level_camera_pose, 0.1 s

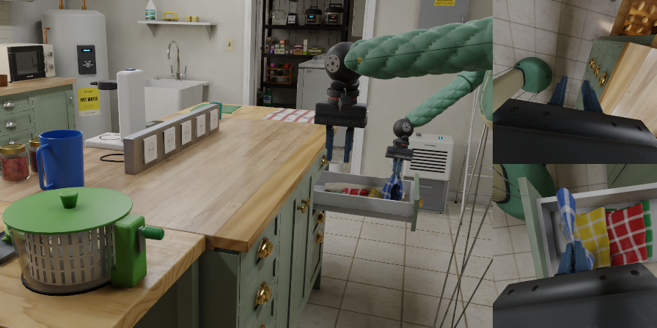R 668 632 2024, -16 93 -34, -97 -8 23, 5. L 215 289 1064, 0 100 0, -94 0 34, 28. Base. Camera 1400, 1 28 96, 100 -2 0
R667658756484593466403492523005 L554572516500600500406500534028 B500500500

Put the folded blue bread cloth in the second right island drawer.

R663660757486593466403494523006
